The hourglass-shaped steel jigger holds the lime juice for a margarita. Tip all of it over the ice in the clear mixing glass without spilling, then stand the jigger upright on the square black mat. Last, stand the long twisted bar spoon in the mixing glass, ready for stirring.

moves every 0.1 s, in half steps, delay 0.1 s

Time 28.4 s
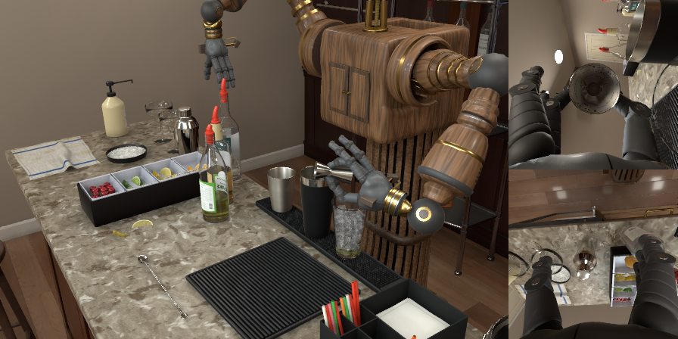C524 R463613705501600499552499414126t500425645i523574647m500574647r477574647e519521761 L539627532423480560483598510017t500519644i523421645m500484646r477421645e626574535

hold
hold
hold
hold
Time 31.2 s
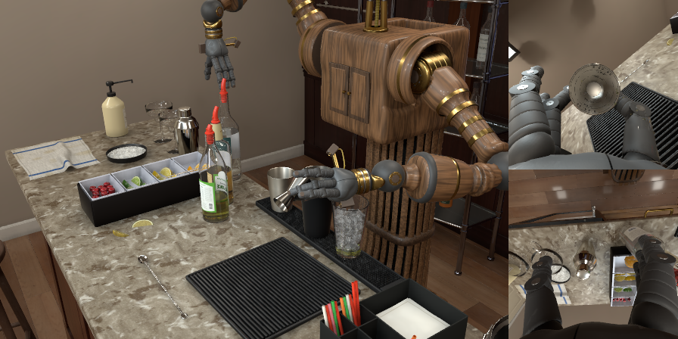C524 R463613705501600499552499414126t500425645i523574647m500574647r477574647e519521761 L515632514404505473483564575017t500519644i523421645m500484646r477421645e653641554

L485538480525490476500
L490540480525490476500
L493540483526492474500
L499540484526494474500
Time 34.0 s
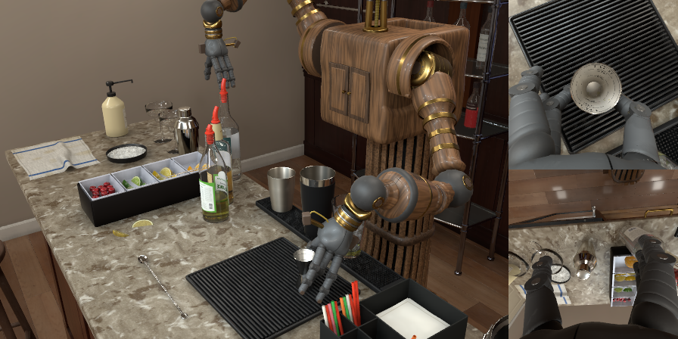C524 R463613705501600499552499414126t500425645i523574647m500574647r477574647e519521761 L521675503442582496493500600019t500521645i523419644m500484646r477419644e620652555

Lt500551500i500482488m500447501r500482488
Lt500541495i500487491m500461497r500487491
Lt500521495m500475494
Lt500511496i500497497r500497497
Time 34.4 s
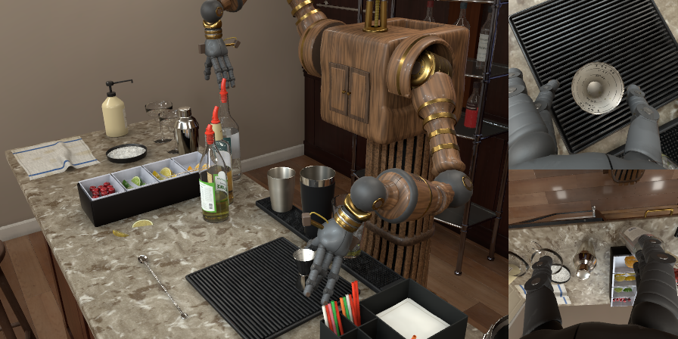C524 R463613705501600499552499414126t500425645i523574647m500574647r477574647e519521761 L521676503443582496493500600116t500569648i523399631m500435650r477399631e620652555

hold
Lt500504498
L503496500t500503499
L506486499t500501500
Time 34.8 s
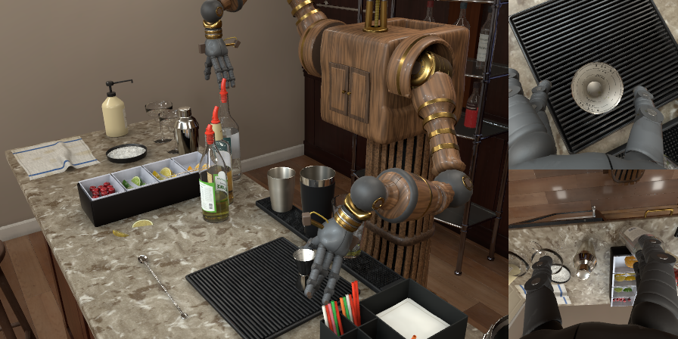C524 R463613705501600499552499414126t500425645i523574647m500574647r477574647e519521761 L521675503442582496493500600126t500575645i523398629m500427647r477398629e620652555

L510470500
L516448502
L517436497503498500500
L508438489505492496500
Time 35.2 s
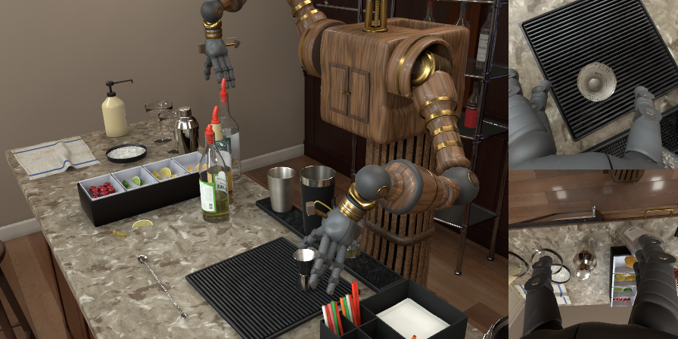C524 R463613705501600499552499414126t500425645i523574647m500574647r477574647e519521761 L524667503443582496493500600126t500576645i523398629m500426647r477398629e623649552

L491452479510484493500
L465470473517478490500
L445480478519476487500
L431484487519474487500
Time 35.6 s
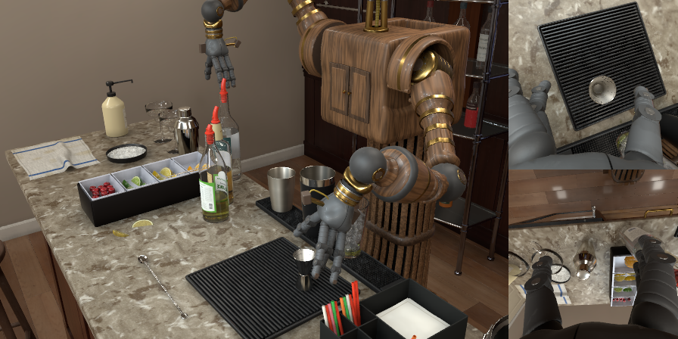C524 R463613705500600499552499414126t500425645i523574647m500574647r477574647e519521761 L520658498448585498480490597126t500576645i523398629m500426647r477398629e613645549

L421484497518472486500
L413484509514472483500
L406484518510472483500
L400488522503470485500
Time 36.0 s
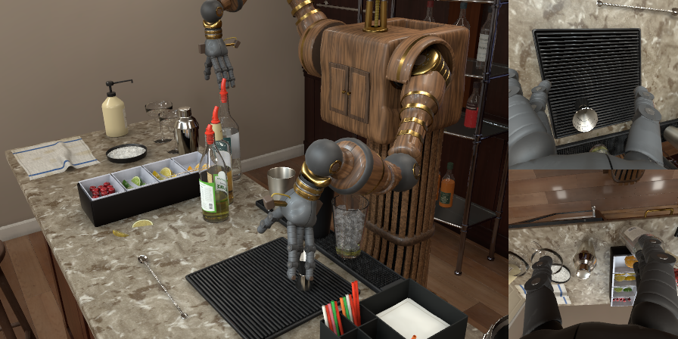C524 R463613705501600499552499414126t500425645i523574647m500574647r477574647e519521761 L502655498459591500458481589126t500576645i523398629m500426647r477398629e585638553

L398496525495470487500
L398506525487474488500
L399512524479476492500
L405518523471478496500
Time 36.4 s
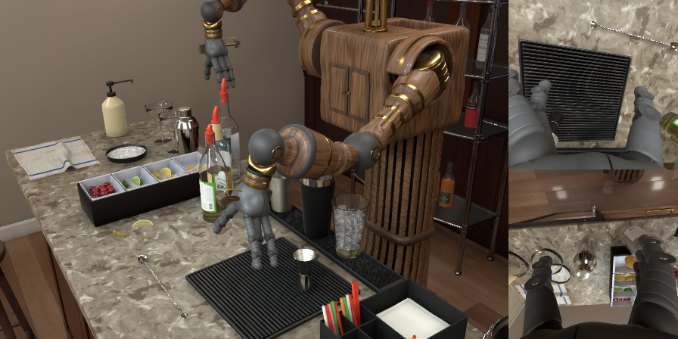C524 R463613705501600499552499414126t500425645i523574647m500574647r477574647e519521761 L480655503469594488439490579126t500576645i523397629m500426647r477397629e562627562

L410524522466484500500
L413528521464492506500
L415528525463498510500
L419530531466502513500
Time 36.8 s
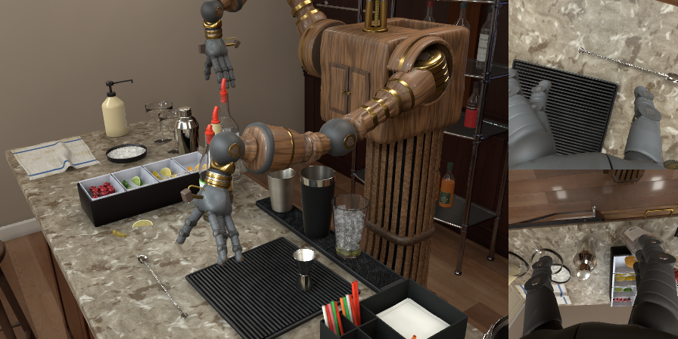C524 R463613705501600499552499414126t500425645i523574647m500574647r477574647e519521761 L460660508471588462432508573126t500576645i523397629m500426647r477397629e549621574

L423530536467508516500
L427528544468512517500
L432528550474514516500
L439524550477516515500
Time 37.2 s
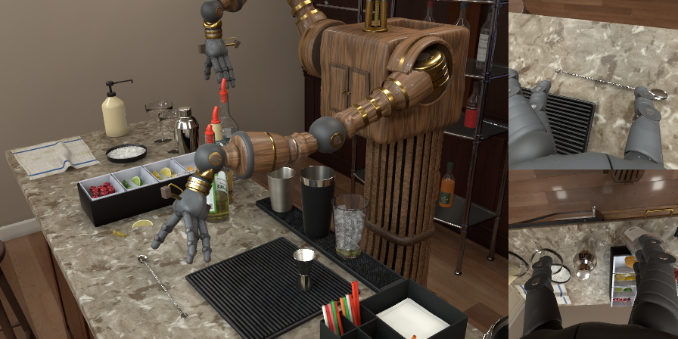C524 R463613705501600499552499414126t500425645i523574647m500574647r477574647e519521761 L442665516459573446435519574126t500576645i523397629m500426647r477398629e543623585

L450520545481516513500
L466514534489512509500
L480506520494508505500
L493502510
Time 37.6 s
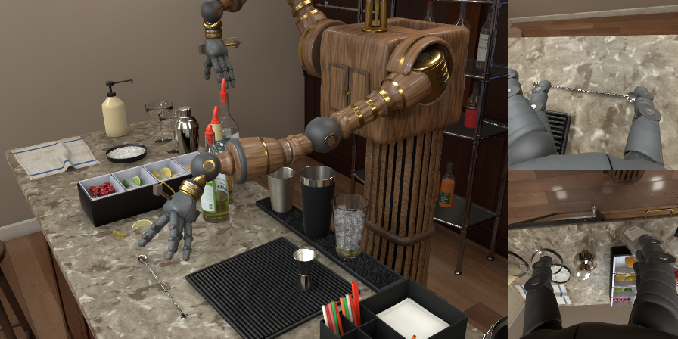C524 R463613705501600499552499414126t500425645i523574647m500574647r477574647e519521761 L432669525448563442441523577126t500576645i523397629m500426647r477398629e541625591

hold
hold
hold
L500500500
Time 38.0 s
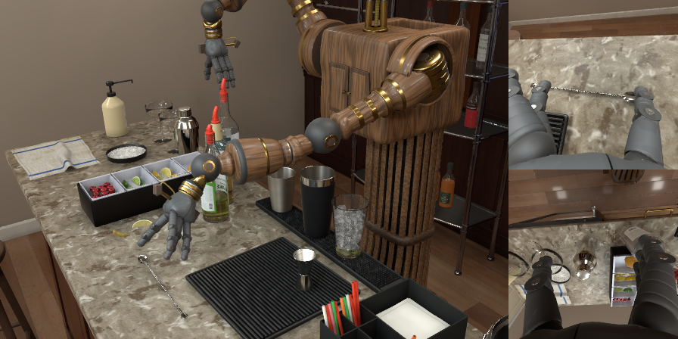C524 R463613705501600499552499414126t500425645i523574647m500574647r477574647e519521761 L432669526447562442442523578126t500576645i523397629m500426647r477398629e541626592

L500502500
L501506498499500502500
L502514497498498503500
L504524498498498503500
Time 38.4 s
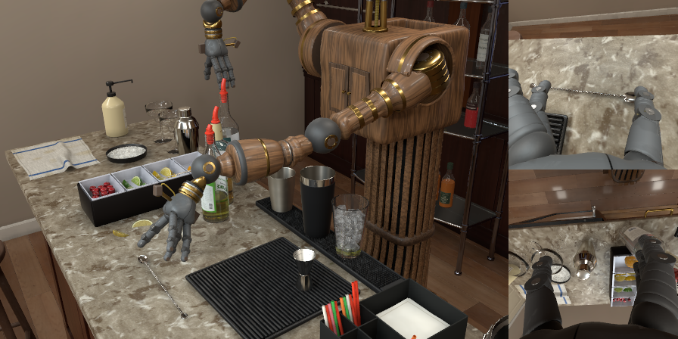C524 R463613705501600499552499414126t500425645i523574647m500574647r477574647e519521761 L432670525447561442441523578126t500576645i523397629m500426647r477397629e542626592

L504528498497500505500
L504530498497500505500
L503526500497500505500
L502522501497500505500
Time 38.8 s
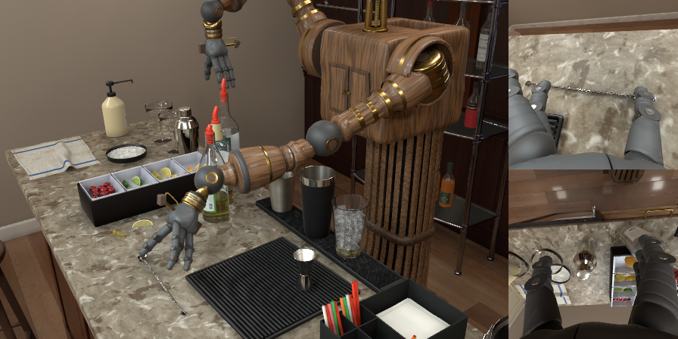C524 R463613705501600499552499414126t500425645i523574647m500574647r477574647e519521761 L432676525445558440440523577126t500576645i523397629m500426647r477398629e542628592

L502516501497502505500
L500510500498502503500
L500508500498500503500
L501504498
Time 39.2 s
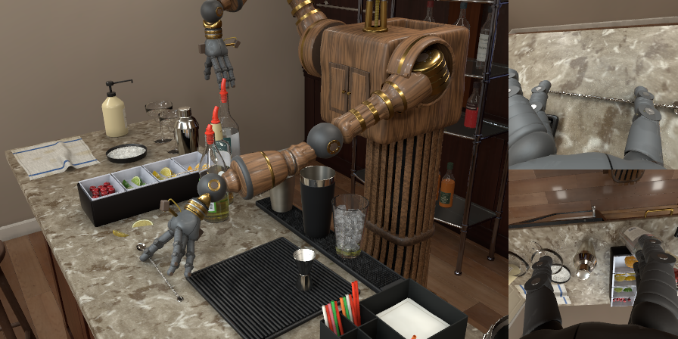C524 R463613705501600499552499414126t500425645i523574647m500574647r477574647e519521761 L432680525443555439440522577126t500576645i523397629m500426647r477398629e543630592

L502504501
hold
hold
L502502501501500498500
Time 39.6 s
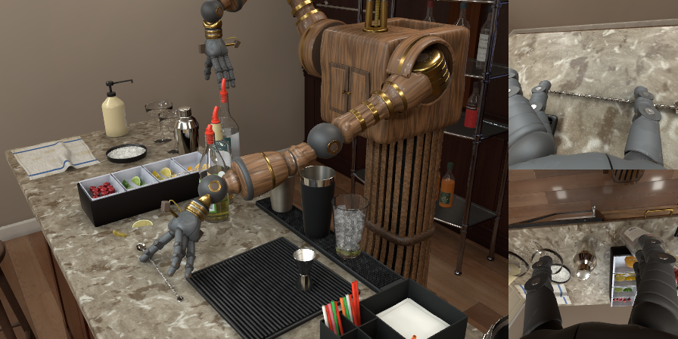C524 R463613705501600499552499414126t500425645i523574647m500574647r477574647e519521761 L432680525443554439440522576126t500576645i523397629m500426647r477398629e543630593

L503500502503500495500
L508498503504500491500t500500499
L510496503507500487500
L512496504508500486500
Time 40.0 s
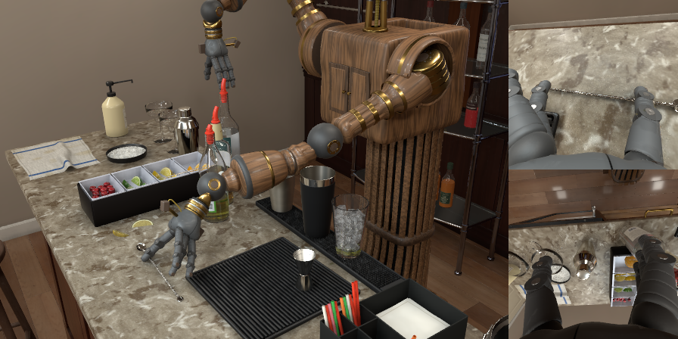C524 R463613705501600499552499414126t500425645i523574647m500574647r477574647e519521761 L433680525445559440440522577126t500575645i523397629m500426647r477398629e543630593

L514496505509500484500
L517496507509500484500t500501500
L517496507509500484500
L519496508510502483500
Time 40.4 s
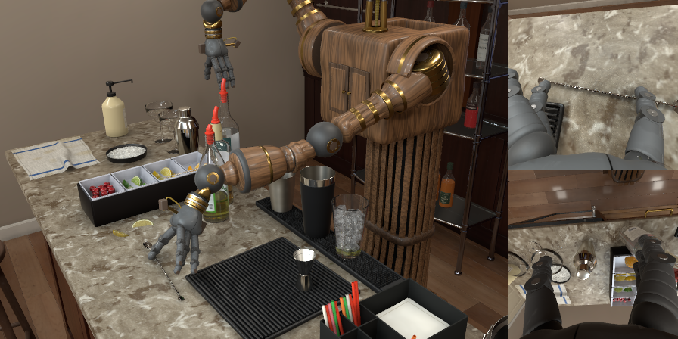C524 R463613705501600499552499414126t500425645i523574647m500574647r477574647e519521761 L437680527452569445443523579126t500576644i523397629m500426647r477398629e543629592

L520496510510504483500
L523498509510504483500
L523498509511506481500
L523498509513510482500t500499501
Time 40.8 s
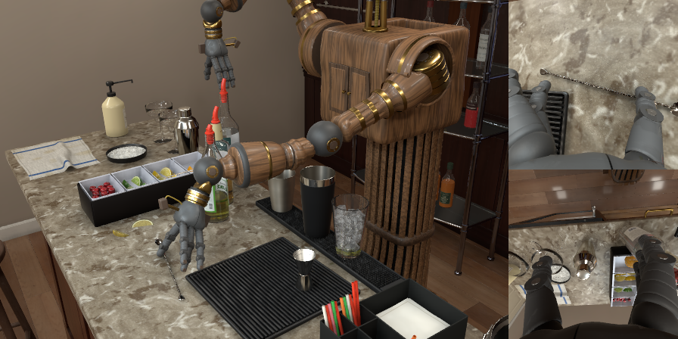C524 R463613705501600499552499414126t500425645i523574647m500574647r477574647e519521761 L441680529461579452448524582126t500576644i523397629m500426647r477398629e543628591

L524500507513512482500
L523500506511512481500
L523500509511514481500
L523500512512516484500t500499500
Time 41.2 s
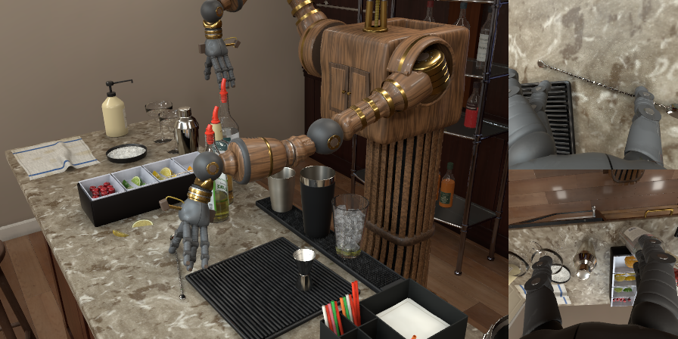C524 R463613705501600499552499414126t500425645i523574647m500574647r477574647e519521761 L447680531469588463459523588126t500576645i523397629m500426647r477398629e543626589

L523500512510516483500
L523500512508516481500
L524500515507518483500
L524500515507518483500
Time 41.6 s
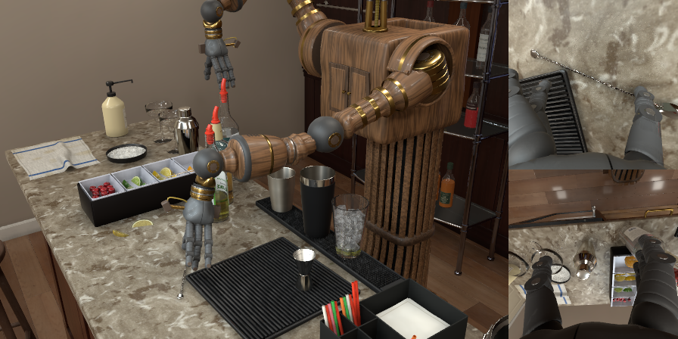C524 R463613705501600499552499414126t500425645i523574647m500574647r477574647e519521761 L452680534477594473474520594126t500575645i523397629m500426647r477398629e543624587

L524500517507516483500t500501500
L524500517506516482500
L523500519506518482500
L522498521503518482500
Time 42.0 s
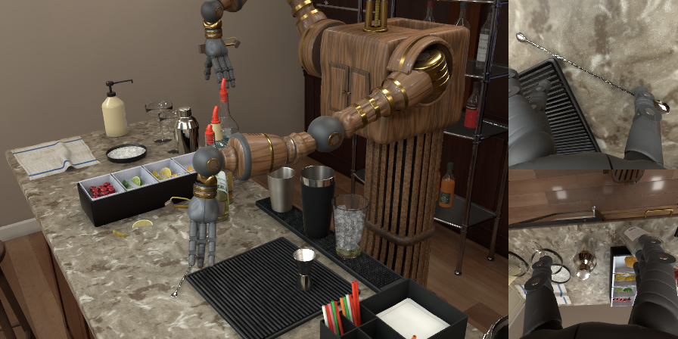C524 R463613705501600499552499414126t500425645i523574647m500574647r477574647e519521761 L457681538487597481489518598126t500576645i523397629m500426647r477398629e543623587

L524500522503518482500
L524502522503518482500
L525502523503518482500
L526502526502520484500
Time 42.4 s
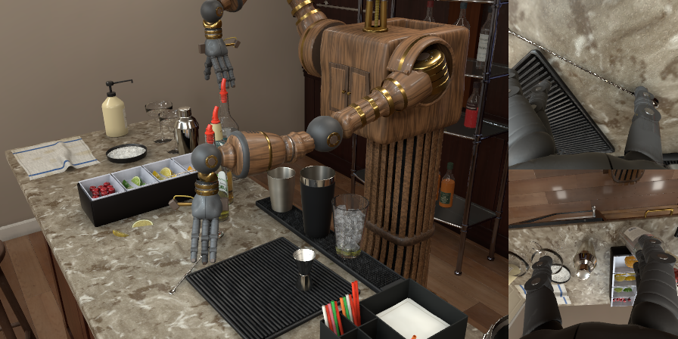C524 R463613705501600499552499414126t500425645i523574647m500574647r477574647e519521761 L463681543497599484505516599126t500576645i523397629m500426647r477398629e542624588

L526500529502520487500
L529500531501522488500
L529500531501522491500
L529502531501522491500
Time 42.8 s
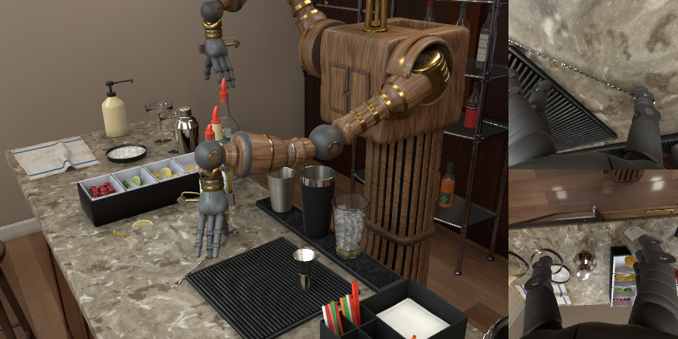C524 R463613705501600499552499414126t500425645i523574647m500574647r477574647e519521761 L469681549504599485523514596126t500576645i523398629m500426647r477398629e544631592

L528502530501520491500
L525502527500518493500
L520502524499516494500
L514500518501512496500
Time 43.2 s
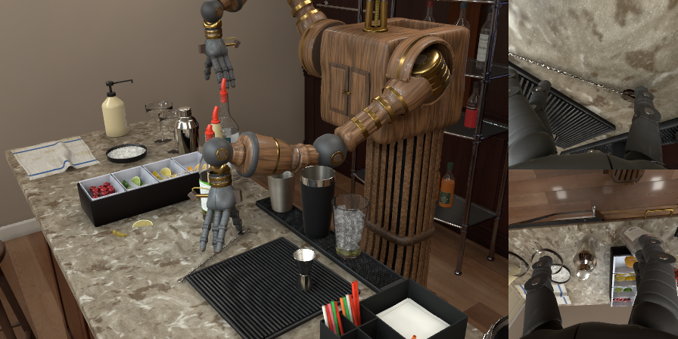C524 R463613705501600499552499414126t500425645i523574647m500574647r477574647e519521761 L475682556507599485538512592126t500576645i523397629m500426647r477398629e547641598

L507500510501506496500
L504500505
L502500501500500500500
hold
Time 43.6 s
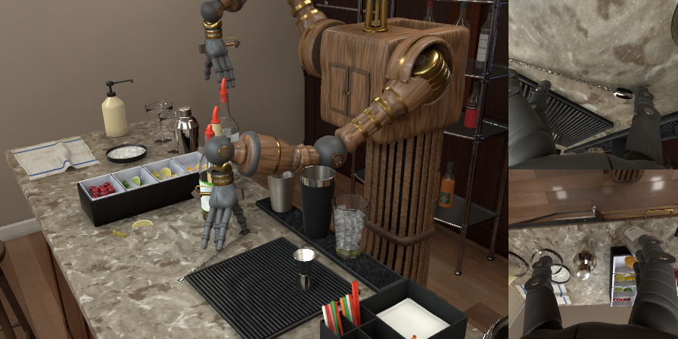C524 R463613705501600499552499414126t500425645i523574647m500574647r477574647e519521761 L476682558509598485542511590126t500576645i523397629m500426647r477397629e548643601

hold
hold
L500498500
R500490500e500490500 L500488500e500488500
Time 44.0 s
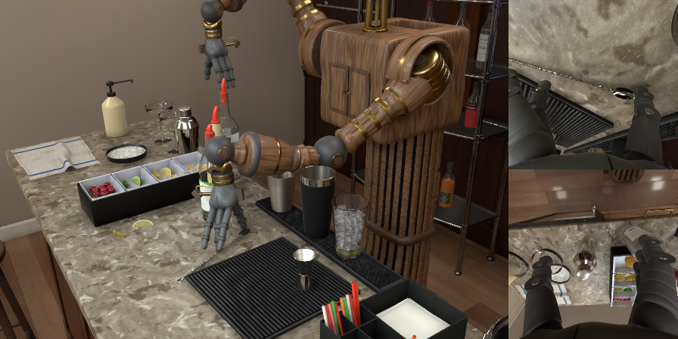C524 R463613705501600499552499414126t500425645i523574647m500574647r477574647e519521761 L476682558508598485542511590126t500576645i523397629m500426647r477398629e548643601

R500474500e500472500 L500472500e500472500
R502458501e500460500 L500458500e500460500
R503450500e503456500 L503452500e500458500
R503450500e504456498 L503452500e500458500
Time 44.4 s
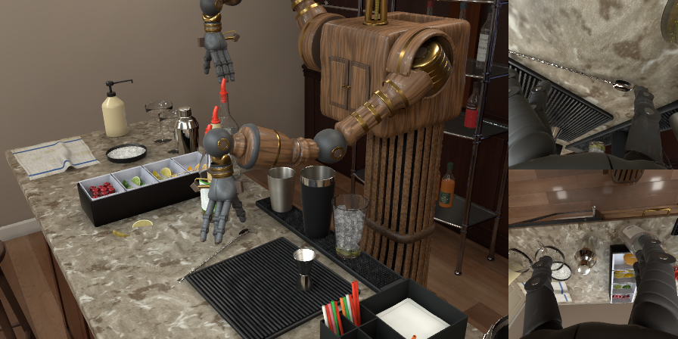C524 R463606705501600499552499414126t500425645i523574647m500574647r477574647e519516761 L476675558508598485542511590126t500576645i523397629m500426647r477398629e548638600

R502458501e500460500 L502458501e500460500
R500472500e493466503 L500472500e502464501
hold
L500500500
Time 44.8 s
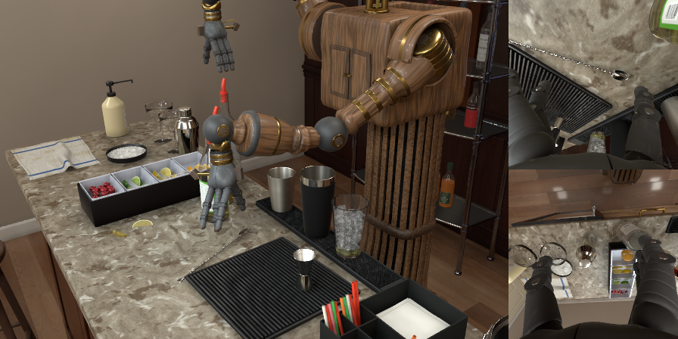C524 R463598705501600499552499414126t500425645i523574647m500574647r477574647e519507761 L476667558508598485542511590126t500576645i523397629m500426647r477397629e548629600

hold
hold
hold
L500498500500506500500t500495500m500505500
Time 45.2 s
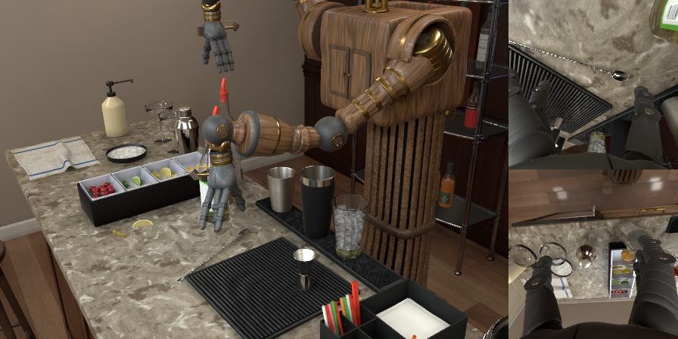C524 R463599705501600499552499414126t500425645i523574647m500574647r477574647e519507761 L476667558508598485542511590126t500576645i523397629m500426647r477398629e548628600

L497500498500510500500t500488500m500512500
L495502494500516500500m500512500
L494504491500522500500t500490499m500511499
L495506489500526500500t500492499m500511499
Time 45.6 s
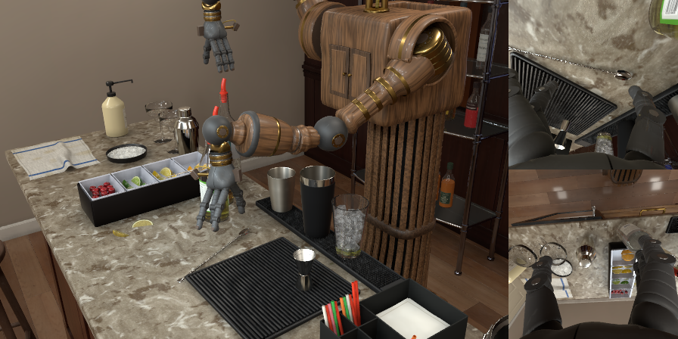C524 R463599705501600499552499414126t500425645i523574647m500574647r477574647e519507761 L475668557507598484551510585109t500565646i523397629m500438647r477397629e548628600

L494506488500528500500t500493500m500511500
L493504490500528500500t500494500m500512500
L493504493500528500500t500493500m500513496
L494504491501528498500t500492499m500512492
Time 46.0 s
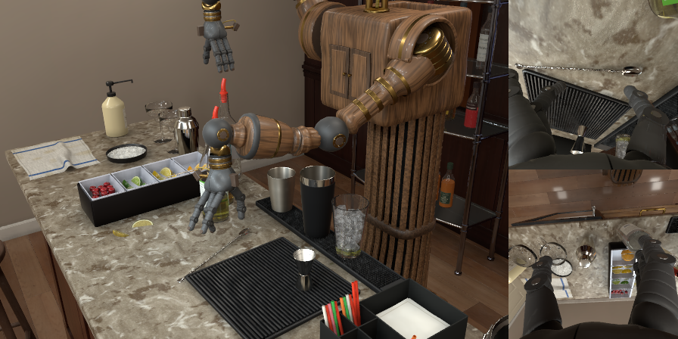C524 R463599705501600499552499414126t500425645i523574647m500574647r477574647e519507761 L473669554504598483568510573088t500558646i523397629m500452646r477397629e548628599

L494504491501528498500t500492499m500514485
L493504490500528500500t500491500m500512488
L494504491498528499500t500491497m500511492
L494502491498528499500t500490493m500510497
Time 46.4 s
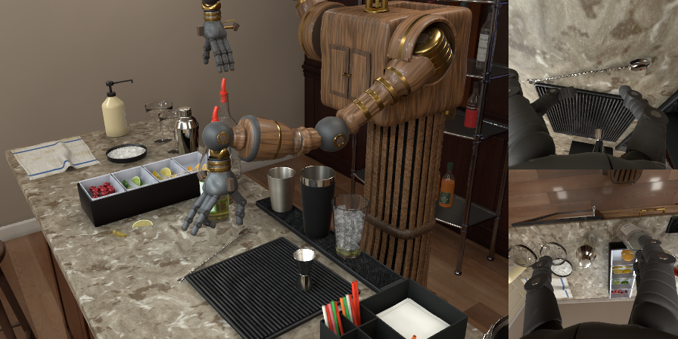C524 R463599705501600499552499414126t500425645i523574647m500574647r477574647e519507761 L472670552501598483582509556062t500549645i523397629m500469632r477398629e548628598

L493502493500526500500t500490490m500510499
L495504494501526498500t500489487m500510499
L496504492501528498500t500489489m500505500
L493502493500528500500t500491493m500505500
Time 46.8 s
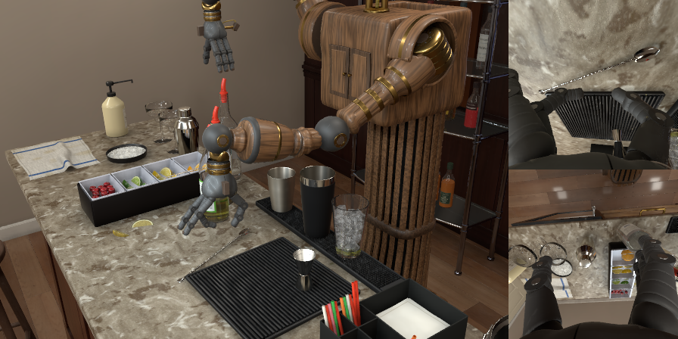C524 R463599705501600499552499414126t500425645i523574647m500574647r477574647e519507761 L470671550498598483592508537037t500535634i523397629m500480630r477398629e548627596

L495502494498528499500t500493497
L495504494500528497500t500494500m500502500
L495504494501528498500t500491501
L495502494501528498500t500494500
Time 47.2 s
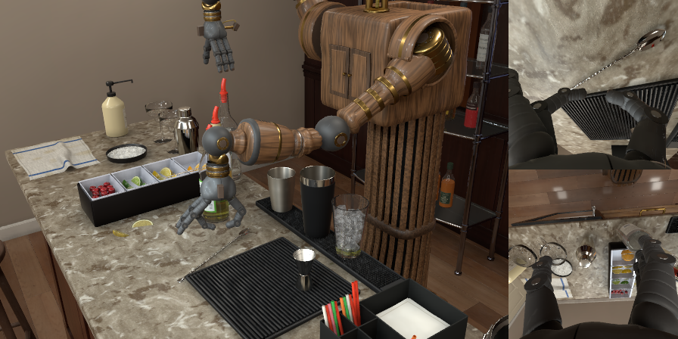C524 R463599705501600499552499414126t500425645i523574647m500574647r477574647e519507761 L469672549496599483598507516025t500527629i523397629m500483631r477398629e548626595

L497502493500526497500t500495500
L497502493498526499500t500496500
L496502495500528500500t500500499m500502499
L496502495501528498500t500497498i500502502m500506497r500502502
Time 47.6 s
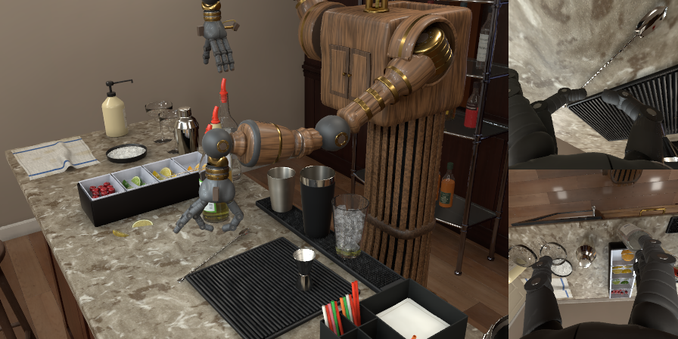C524 R463599705501600499552499414126t500425645i523574647m500574647r477574647e519507761 L468673547494599484600506495020t500521629i523397629m500483631r477398629e548625594

L496502495501528498500t500499499i500500501m500502499r500500501
L496502495501528498500t500496499i500502502m500504499r500502502
L497502493500528500500t500498501i500499499m500497502r500499499
L499502494500526500500
